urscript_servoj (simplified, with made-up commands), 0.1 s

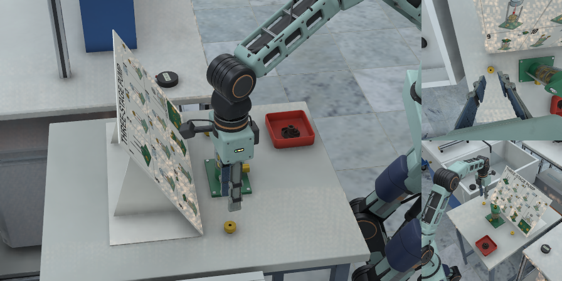R joints -35 44 4 70 -4 67 18, 510 367 103, -1 -1 -100, 36 -93 1, 35. Torso joints 366. Base. Camera 466 1402 1059, 6 -78 -62, -100 -8 0
servoj([-0.6111, 0.7722, 0.0769, 1.2224, -0.0639, 1.1648, 0.3193])
rq_move(190)
set_torso([0.366])
set_base([0.000, 0.000, 0.0000])

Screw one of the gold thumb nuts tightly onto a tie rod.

servoj([-0.5828, 0.8077, 0.1293, 1.2613, -0.1104, 1.0859, 0.0985])
